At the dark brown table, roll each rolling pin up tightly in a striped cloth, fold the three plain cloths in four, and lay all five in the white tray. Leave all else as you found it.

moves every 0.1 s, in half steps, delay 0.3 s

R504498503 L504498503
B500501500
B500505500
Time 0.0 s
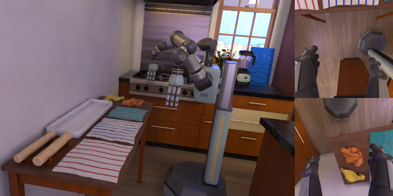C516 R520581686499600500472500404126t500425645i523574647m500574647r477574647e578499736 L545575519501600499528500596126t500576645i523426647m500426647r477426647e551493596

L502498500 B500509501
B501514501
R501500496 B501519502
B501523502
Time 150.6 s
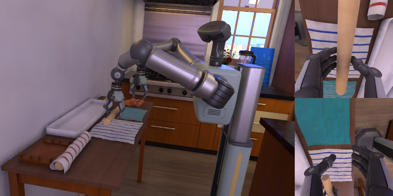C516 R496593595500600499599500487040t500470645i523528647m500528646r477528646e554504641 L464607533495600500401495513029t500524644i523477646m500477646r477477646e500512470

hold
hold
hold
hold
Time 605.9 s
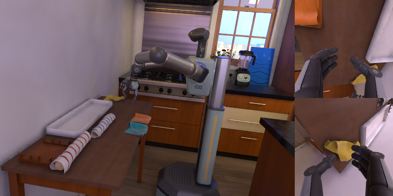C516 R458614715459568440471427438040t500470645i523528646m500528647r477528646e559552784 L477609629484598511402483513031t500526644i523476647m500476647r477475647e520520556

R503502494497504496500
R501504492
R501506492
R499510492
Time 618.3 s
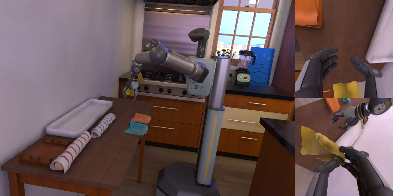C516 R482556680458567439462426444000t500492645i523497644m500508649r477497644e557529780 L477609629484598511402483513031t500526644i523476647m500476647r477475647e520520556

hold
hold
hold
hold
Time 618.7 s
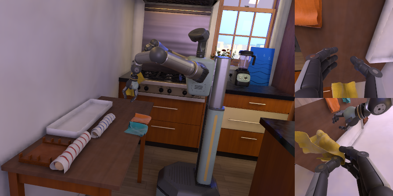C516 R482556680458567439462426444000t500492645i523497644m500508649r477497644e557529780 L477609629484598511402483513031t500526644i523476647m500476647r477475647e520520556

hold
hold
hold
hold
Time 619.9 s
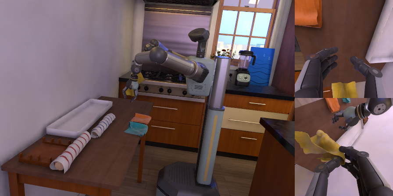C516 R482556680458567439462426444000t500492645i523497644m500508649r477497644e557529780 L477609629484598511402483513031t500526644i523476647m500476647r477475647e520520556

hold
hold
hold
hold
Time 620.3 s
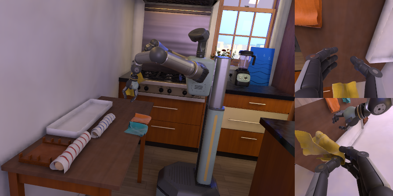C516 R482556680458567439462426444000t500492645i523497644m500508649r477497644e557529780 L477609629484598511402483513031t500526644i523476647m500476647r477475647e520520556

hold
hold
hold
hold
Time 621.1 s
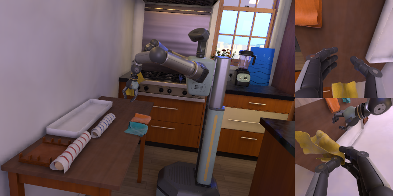C516 R482556680458567439462426444000t500492645i523497644m500508649r477497644e557529780 L477609629484598511402483513031t500526644i523476647m500476647r477475647e520520556

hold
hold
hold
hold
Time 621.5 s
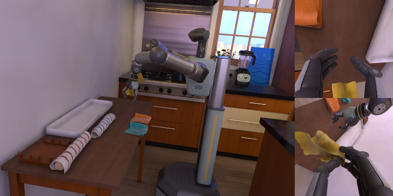C516 R482556680458567439462426444000t500492645i523497644m500508649r477497644e557529780 L477609629484598511402483513031t500526644i523476647m500476647r477475647e520520556

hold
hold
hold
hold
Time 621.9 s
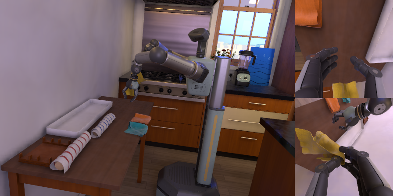C516 R482556680458567439462426444000t500492645i523497644m500508649r477497644e557529780 L477609629484598511402483513031t500526644i523476647m500476647r477475647e520520556

R496498501500508498500 L507490509505508505500t500502501i500498500m500498500r500499500
R489498505503518494500 L510482519509518509500t500505501i500495500m500494500r500495500
R489496505505522495500 L511478522511520512500t500509501i500491500m500491500r500492500
R489496505505522495500 L511478522511518512500t500511500i500489500m500489500r500490499
R487498506505522495500e488480484 L511478522511518512500
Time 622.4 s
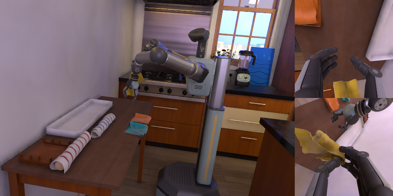C516 R481556681456568442457427447000t500492645i523497644m500508649r477497644e556528779 L478607631482597515404479519035t500527645i523475647m500475647r477474647e521520554

R485498508504522497500e490480485 L511478522510520513500
R487498506504522499500 L511478524510520513500
R487496506502520498500 L511478522510518513500t500501500r500499500
R487496506502520498500 L511478522510516513500
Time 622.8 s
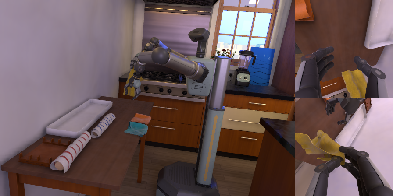C516 R477556682450572452446431452000t500492645i523497644m500508649r477497644e553523776 L480603636476594526410469530054t500537645i523465647m500465647r477465646e524520550

R487498506502522498500 L513478524510516513500
R489498507502522500500 L513478524508516515500
R487498506502520500500 L511478522508516515500
R487496506502520500500 L511480522508514515500
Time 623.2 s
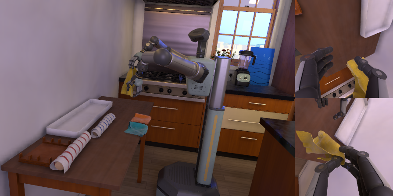C516 R474556684444573462438432461000t500492645i523497644m500508649r477497644e551521772 L482598641471589536418458539056t500538645i523464647m500464647r477465646e526522546

R487496506502520502500 L511480522508514517500
R487498506502520502500e496474483 L511480524508514517500
R489498507500520502500e500466482 L513480524508514517500
R489496509499520504500e496476481 L513478524508512517500
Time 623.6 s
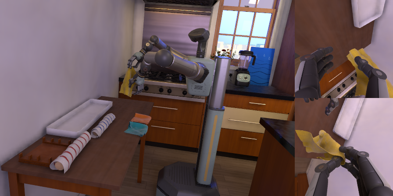C516 R470555685438573471433432470000t500492645i523497644m500508649r477497644e548518769 L484594646465582545429446544056t500538645i523464647m500464647r477465646e528523543

R489498509499520504500 L511478524506512517500
R487498506499518504500 L511480524506512517500
R485498508501518504500e494482481 L511482524506510517500
R487498506501518506500e499472480 L511480524506510517500e502500498
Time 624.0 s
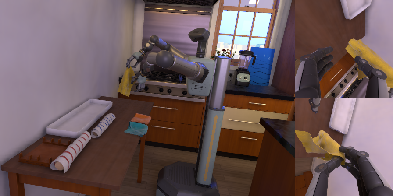C516 R467555687433572481431431480000t500493645i523497644m500509649r477497644e548513765 L486589652460575553441435548056t500538645i523464647m500464647r477465646e529524541

R489496507499518508500e498478482 L513478522506510519500
R489498507499518508500 L513478522506508519500
R489498509499516506500 L513482524506506517500
R493498505499508504500 L508490515503504510500
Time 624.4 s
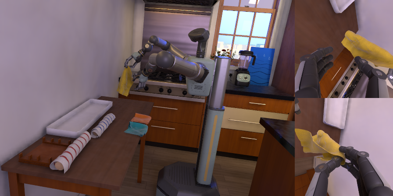C516 R463555689428569490432428490000t500493645i523497644m500509649r477497644e547508761 L487585657455567559454426549056t500538645i523464647m500464647r477465646e529524541

hold
L502496500
hold
hold
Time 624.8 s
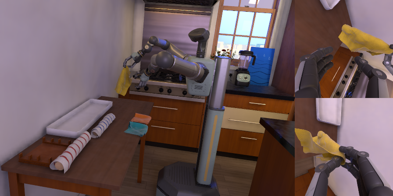C516 R461555690426567495433426495000t500493645i523497644m500509649r477497644e546507759 L489583660452562562462421549056t500538645i523464647m500464647r477465646e529524541

hold
R502500502 L502498502
L499498504
hold
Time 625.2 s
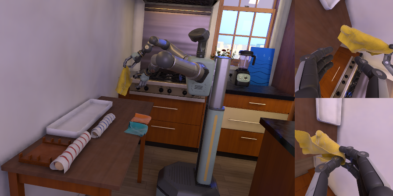C516 R461555690426567495433426495000t500493645i523497644m500509649r477497644e546507759 L489583660452562562462421549056t500538645i523464647m500464647r477465646e529524541

hold
hold
hold
hold
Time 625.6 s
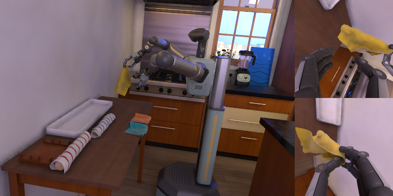C516 R461555690426567495433426495000t500493645i523497644m500509649r477497644e546507759 L488583660452562562462421549056t500538645i523464647m500464647r477465646e528524542

hold
hold
hold
hold
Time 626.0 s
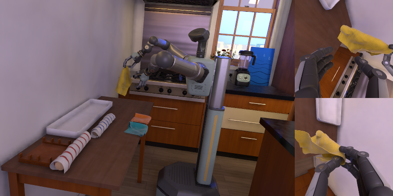C516 R461555690426567495433426495000t500493645i523497644m500509649r477497644e546507759 L488583660452562562462421549056t500538645i523464647m500464647r477465646e528524542

hold
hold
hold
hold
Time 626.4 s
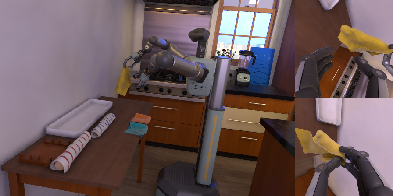C516 R461555690426567495433426495000t500493645i523497644m500509649r477497644e546507759 L488583660452562562462421549056t500538645i523464647m500464647r477464646e528524542

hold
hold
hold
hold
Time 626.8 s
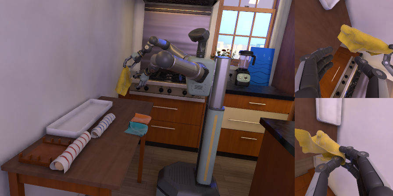C516 R461555690426567495433426495000t500493645i523497644m500509649r477497644e546507759 L488583660452562562462421549056t500538645i523464647m500464647r477465646e528524542

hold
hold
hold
L502498502501506510500t500498500i500502500m500502500r500501500
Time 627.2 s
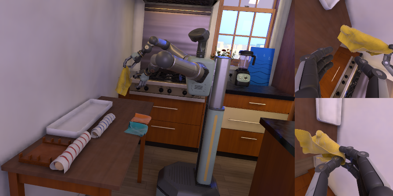C516 R461555690426567495433426495000t500493645i523497644m500509649r477497644e546507759 L488583660452562562462421549056t500538645i523464647m500464647r477465646e528524542

L499498504500512518500t500495500i500505500m500505500r500505500
L498500502499514522500t500492500i500509500m500509500r500508500
L498500502499512522500t500495500i500505500m500505500r500505500
L497498504499512522500t500495500i500506500m500506500r500505500
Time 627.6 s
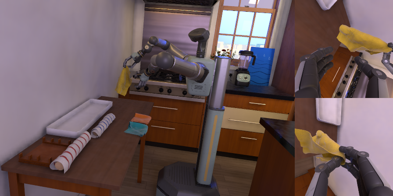C516 R461555690426567495433426495000t500493645i523497644m500509649r477497644e546507759 L488583661450558564469419550053t500536645i523465647m500465647r477465646e529526540

L497498506499512522500t500495500i500505500m500505500r500505500
L497498504499510524500t500496499i500503499m500503499r500502500
L497498504499510524500t500499500i500502500m500502500
L497498504499508522500t500498500i500501500m500501500r500501500
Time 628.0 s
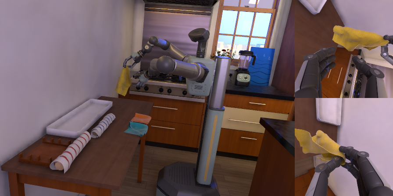C516 R461555690426567495433426495000t500493645i523497644m500509649r477497644e546507759 L487583662448550569488416553040t500530645i523473647m500473647r477472647e530532537

L497498504497508522500t500495499i500503500m500503500r500503500e503516494
L497498506497508524500t500499500i500501500m500501500r500501500
L497500506497506524500t500499500r500501500
L497498504497506524500i500499500m500499500
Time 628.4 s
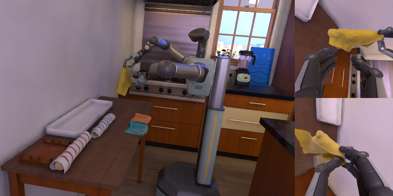C516 R461555690426567495433426495000t500493645i523497644m500509649r477497644e546507759 L486582662445542572507416554035t500527645i523475647m500475647r477474646e532537535

L497498504497506524500
L497498504497504522500
L497498504497504522500
L497498504497504524500
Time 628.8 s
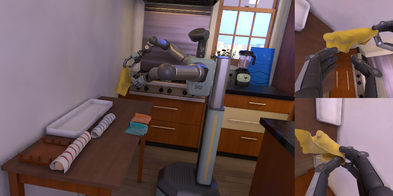C516 R461555690426567495433426495000t500493645i523497644m500509649r477497644e546507759 L484582663441534574524420555033t500527645i523475647m500475647r477475646e532542534

L497500504497502522500
L499500504498500514500
hold
hold
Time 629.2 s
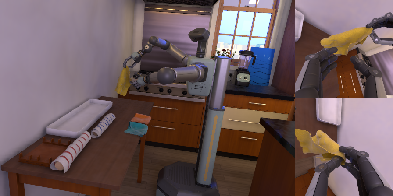C516 R461555690426567495433426495000t500493645i523497644m500509649r477497644e546507759 L483582664438525574538427557034t500527645i523475647m500475647r477475646e532547534

hold
hold
hold
L504498503
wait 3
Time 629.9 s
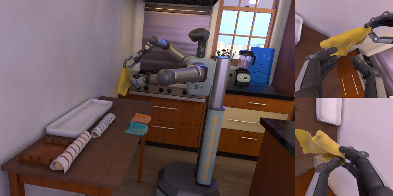C516 R461555690426567495433426495000t500493645i523497644m500509649r477497644e546507759 L483582664438524574540428557034t500527645i523475647m500475647r477475646e532548534

L501490506
L498484512e487482510
L496486516
L496492516
L494494515
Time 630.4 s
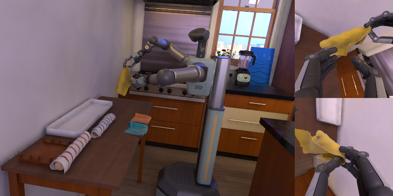C516 R461555690426567495433426495000t500493645i523497644m500509649r477497644e546507759 L483581665438524574540428557034t500527645i523475647m500475647r477475646e531546535

L492496513
L492498513
L492500515
L492500515
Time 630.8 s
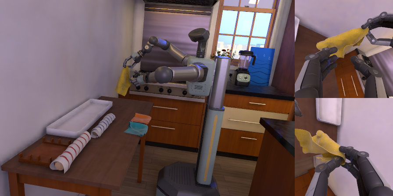C516 R461555690426567495433426495000t500493645i523497644m500509649r477497644e546508759 L481579668438524574540428557034t500527645i523475647m500475647r477475646e528545538

L492500515
L490500513
L490500513
L495498509
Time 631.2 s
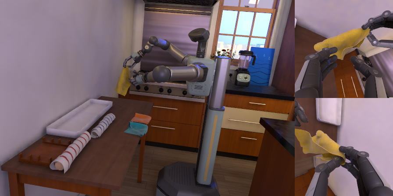C516 R461555690426567495433426495000t500493645i523497644m500509649r477497644e546507759 L479580671438524574540428557034t500527645i523475647m500475647r477475646e525545541

hold
hold
hold
L500500502t500497500i500504500m500504500r500503500
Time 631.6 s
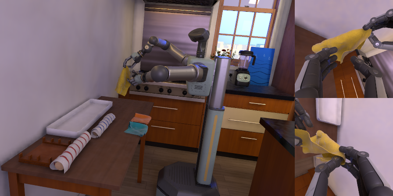C516 R461555690426567495433426495000t500493645i523497644m500509649r477497644e546507759 L477580674438524574540428557034t500527645i523475647m500475647r477475646e524545543

L497502504t500495500i500505500m500505500r500505500
L499502504i500505500m500505500
L499502504t500495500i500505500m500505500r500505500
Lt500495500i500505500m500505500r500505500
Li500505500m500505500r500505500
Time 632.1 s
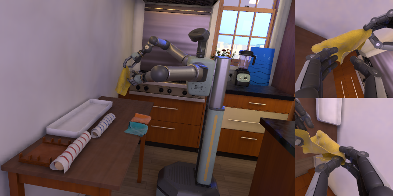C516 R461555690426567495433426495000t500493645i523497644m500509649r477497644e546507759 L476580674438524574540428557028t500524645i523478647m500478647r477478646e523545544

L502498500t500495500i500506500m500505500r500505500
Lt500495500i500506500m500505500r500505500
Li500506500m500505500r500505500
Lt500495500i500506500m500506500r500505500
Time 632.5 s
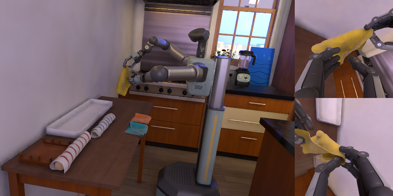C516 R461555690426567495433426495000t500493645i523497644m500509649r477497644e546507759 L476581675438524574540428557017t500519645i523484647m500484647r477483646e523545544

Lt500495500i500506500m500506500r500505500
Li500506500m500506500r500505500
Lt500495500i500506500m500506500r500505500
Lt500495500i500506500m500506500r500505500
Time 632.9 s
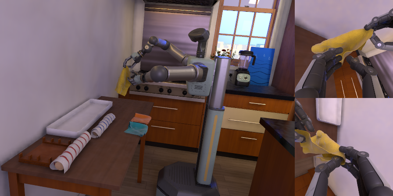C516 R461555690426567495433426495000t500493645i523497644m500509649r477497644e546507759 L476581674438524574540428557006t500514645i523490647m500490647r477489647e523545544

Lt500495500i500505499m500506499r500505500
Lt500494500m500506499r500505500
Lt500496498m500505498r500501499
Lt500492497i500504499m500508497r500503499
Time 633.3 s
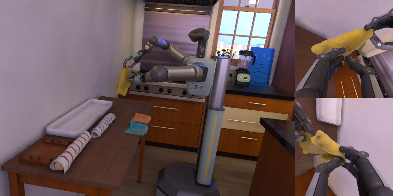C516 R461555690426567495433426495000t500493645i523497644m500509649r477497644e546507759 L476581674438524574540428557000t500511646i523497647m500494648r477495647e523545544

Lt500487494i500506498m500511496r500504498
Lt500486493i500506498m500511495r500505498
hold
Lm500512495
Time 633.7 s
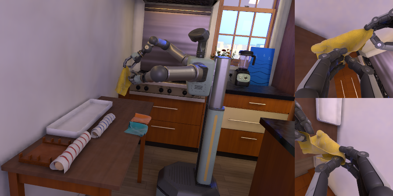C516 R461555690426567495433426495000t500493645i523497644m500509649r477497644e546507759 L476581674438524574540428557000t500510646i523502646m500493649r477499646e523545544

hold
hold
hold
Rt500510495i500501501m500487495r500502501
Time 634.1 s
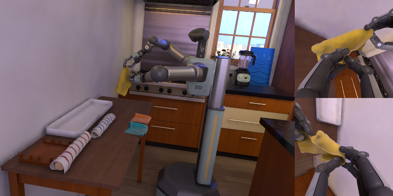C516 R461555690426567495433426495000t500493645i523497644m500509649r477497644e546507759 L476581674438524574540428557000t500509645i523505644m500492649r477502644e523545544

Rt500500498i500511502m500497497r500511502
Rt500486500i500521503m500511498r500521503
Rt500480500i500525502m500517498r500524502
Rt500480501i500520501m500517499r500518501
Rt500488500i500512500r500513500
Rr500507500
hold
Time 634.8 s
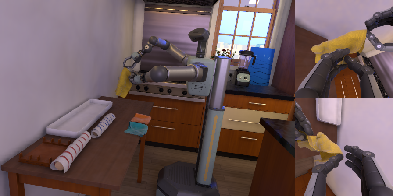C516 R461555690426567495433426495021t500481645i523517647m500519647r477517647e546507759 L476581674438524574540428557000t500509645i523505644m500492649r477502644e523545544

hold
hold
R504498503
hold
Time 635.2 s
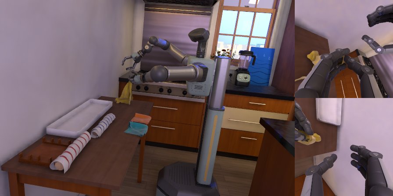C516 R461555690426567495433426495036t500473645i523525647m500526647r477526647e546507759 L476581674438524574540428557000t500509645i523505644m500492649r477502644e523545544

R506498503
R506496503
R507496505
R507496505e506492501
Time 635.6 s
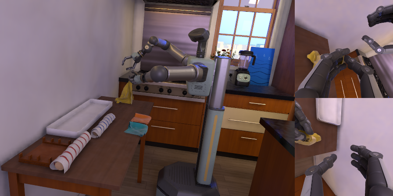C516 R461555690426567495433426495036t500472645i523526647m500526647r477526647e546508760 L476581674438524574540428557000t500509645i523505644m500492649r477502644e523545544

R507494507500498500500e512486504 L502498500501500496500
R509490511502490498500e520488515 L502494500502500488500
R511488520504482497500e525498528 L502490498503498480500
R514484528506480497500 L503488496501496478500
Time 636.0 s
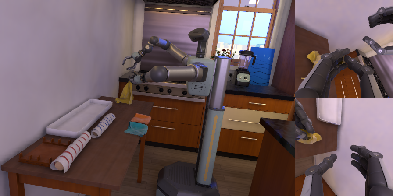C516 R462555691426567495433426495036t500472645i523526647m500526647r477526647e548506761 L476581675438524574539428557000t500509645i523505644m500492649r477502644e523545544

R516482532506480499500 L503484494501498478500
R518482533506480499500 L503480492501498476500
R518482533506480497500 L504478486501496476500
R516486528506480497500 L504478486501496478500
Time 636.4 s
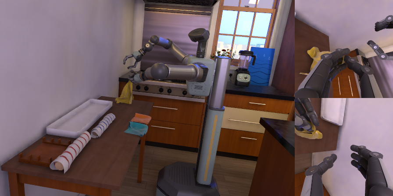C516 R465552696428569489433427483037t500472645i523526647m500526647r477526647e555506768 L476579674440532574528422556000t500508645i523505644m500492649r477502644e524539544

R513492526508478499500 L502478486501496478500t500488495
R511496524510474503500 L502476486503498476500e508468499
R511500524509472505500 L502474488503498476500
R513504524511470508500 L502476488501496478500
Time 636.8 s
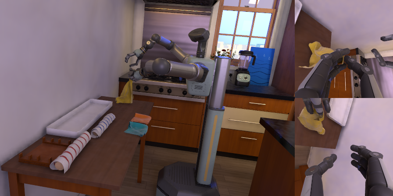C516 R468549702432571481436430469037t500472645i523526647m500526647r477526647e561508775 L476575671445541573512418556000t500508645i523506644m500492649r477502644e525532543

R511506522511470508500 L504478488501494478500
R511508522511470508500 L504480488501490478500
R509510521511470508500 L502478488499484478500
R509510521511470508500 L502476488499482478500
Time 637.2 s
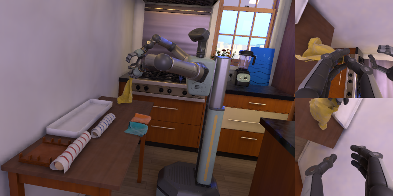C516 R470550707434570473448431451037t500472645i523526647m500526647r477526647e567513782 L476570668451549572495416555000t500508645i523506644m500492649r477502644e527526542

R509512521509470507500 L502476488499482478500
R510514519509470507500 L502476486499482478500
R510514519511470508500 L502474484499482478500
R510514517511470508500 L504474484499484478500
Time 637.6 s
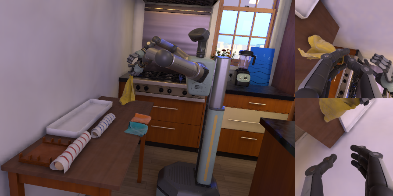C516 R472552712437569464465433435037t500472645i523526647m500526647r477526647e572519787 L476565665452558566475419553000t500508645i523506644m500492649r477502644e527520545

R508516515511470508500 L502474484499484478500
R506518513511470508500 L502474484499482478500
R507518511511472508500 L502474484499482478500
R507516509511470508500 L502474482501482478500
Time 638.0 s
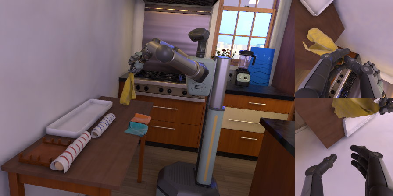C516 R473556716442569456485438423037t500472645i523526647m500526647r477526647e576522790 L476560662454566559455425549000t500508645i523506644m500492649r477502644e528514547

R507516507511470508500 L502476482501482478500
R508518503511470508500 L500474484499482478500e504472519
R508518501511470510500 L500476486499484478500
R506518499508470517500 L502476486499482478500
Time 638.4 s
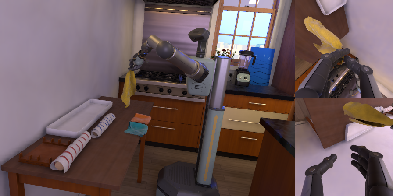C516 R474560718450570449506444417037t500472645i523526647m500526647r477526647e576524791 L476555658459574553436435541000t500507645i523506644m500491649r477502644e529510550

R506518499505472523500 L502478486499482478500
R508520499505472525500 L502480486499482478500
R506522497505470525500 L502484488499484478500
R505524495505470525500e507512505 L501484490499484478500
